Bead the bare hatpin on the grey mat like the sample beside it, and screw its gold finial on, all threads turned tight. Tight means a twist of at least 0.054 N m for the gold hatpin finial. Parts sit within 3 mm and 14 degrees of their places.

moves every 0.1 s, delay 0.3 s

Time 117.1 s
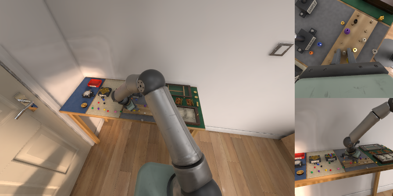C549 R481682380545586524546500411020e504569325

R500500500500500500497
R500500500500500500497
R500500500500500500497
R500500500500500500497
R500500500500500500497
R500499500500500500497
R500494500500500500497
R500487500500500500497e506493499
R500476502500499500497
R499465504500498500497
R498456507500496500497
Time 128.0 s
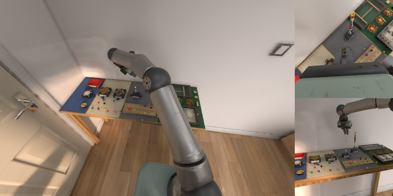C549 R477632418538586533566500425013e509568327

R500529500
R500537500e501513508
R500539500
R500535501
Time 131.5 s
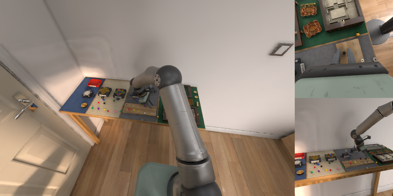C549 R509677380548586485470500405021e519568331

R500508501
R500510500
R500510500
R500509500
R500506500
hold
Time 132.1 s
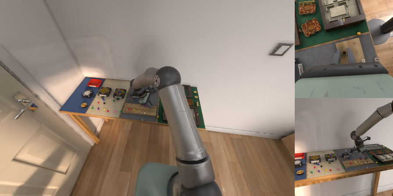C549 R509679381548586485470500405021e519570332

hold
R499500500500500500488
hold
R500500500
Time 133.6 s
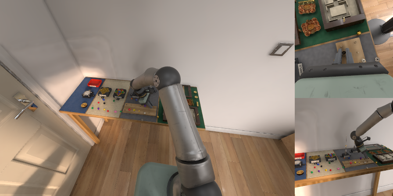C549 R509678381548586485471500404012e519570332

R487454515500480499500
R484457518500478499500
R482459522500477500500
R480461525500476500500
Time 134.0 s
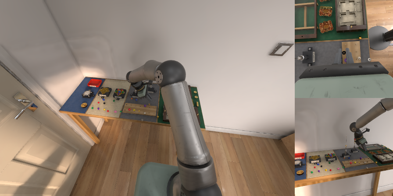C549 R506660385550586497493500400012e520560325

R477465528500476500500
R474469530500477500500
R472473533500478500500
R470478534500479500500
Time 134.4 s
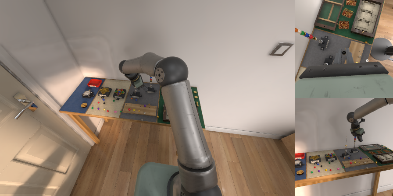C549 R497642395549586514528500404012e519555321

R471487533501482500500
R474493530501486500500
R480499522501492500500
R487502514501496500500
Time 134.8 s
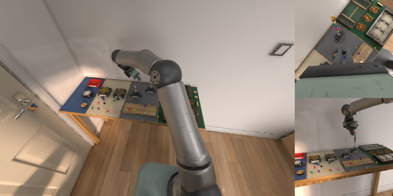C549 R485631409542586528558499418012e515558322

R495501507
hold
hold
R500503499
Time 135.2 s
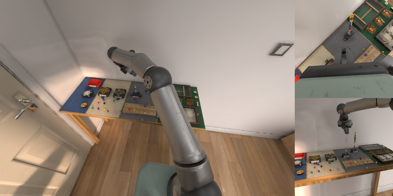C549 R477630418538586534566500425012e510567327

R500505500
R500506500
R500508500
R500513500
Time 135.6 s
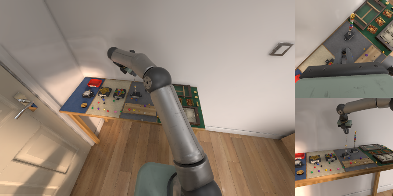C549 R477631418538586534566500425012e509568327

R500520500
R500528500
R500535500
R500537500e501513508
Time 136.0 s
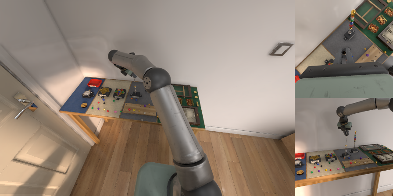C549 R477636418538586534566500425012e509569327

R500533500
R500525500
R500516500500500500510
R500508500
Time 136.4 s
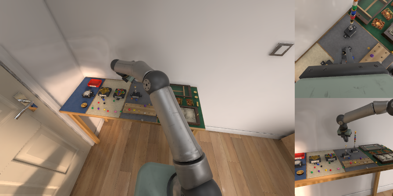C549 R477651418538586534566500425012e509574330

R500502500
hold
hold
hold
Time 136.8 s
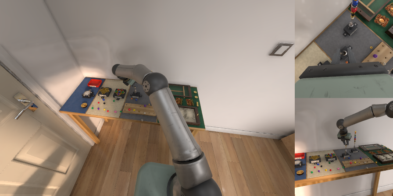C549 R477657418538586534566500425022e508577331

R495499495
R491499488
R488500477
R490503469
R497508461
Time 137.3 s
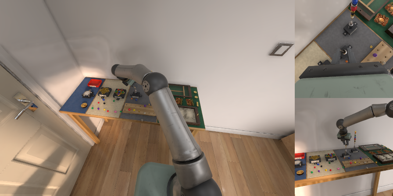C549 R476657416538586534566500425022e508576331

R505513457
R511517457499499500500
R515519459
R519522462
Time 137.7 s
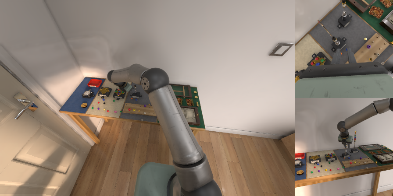C549 R473659402538586534566500425022e507568326

R520523464
R518523470500500500500e504493496
R514522475
R509518483
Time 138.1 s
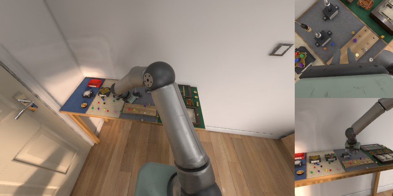C549 R480668384538586534567500426022e510558320

R505513489
R502507495
hold
hold
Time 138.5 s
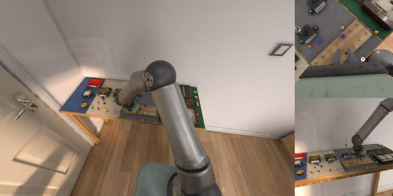C549 R486677374538586535567500426022e510557319

hold
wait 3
R500505500
R500509500
R500508500500499500500
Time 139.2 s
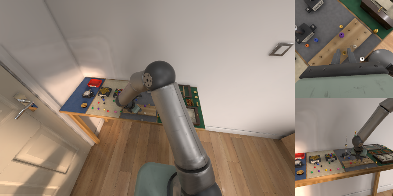C549 R486678374538586534567500426022e510557319

R500505500
hold
hold
R500500500500500500488
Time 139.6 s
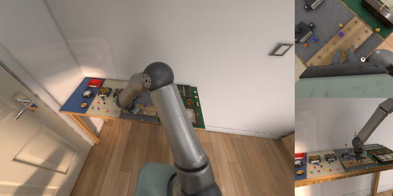C549 R486681374538586535568500426022e509559320

hold
hold
R500500500500500500497
hold
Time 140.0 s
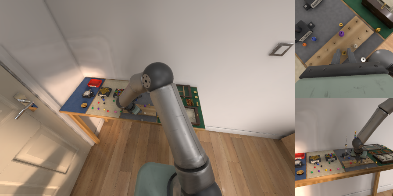C549 R486681374537586535568500427018e509559320

R500500500500500500496
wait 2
R500494500
R500485501
R499473503
R499462507
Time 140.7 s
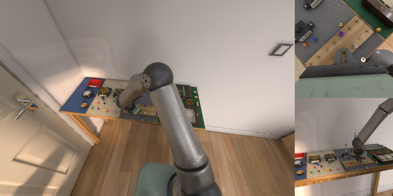C549 R486681374538586535568500427013e509559320

R498454512500501500500
R497451517
R495451523
R494453528
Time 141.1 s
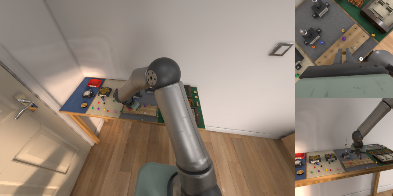C549 R486667376537586535568500426013e512553317

R494457534500501500500
R493461538
R492467542
R491472545
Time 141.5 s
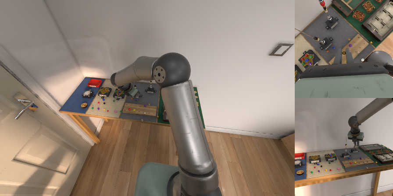C549 R483646387538586534567500426013e517548313

R491482545
R491490542
R493497532
R496501521
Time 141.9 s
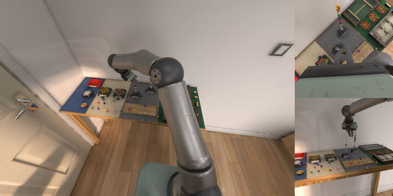C549 R480632405538586533567500425013e515554319

R498501511
hold
hold
hold
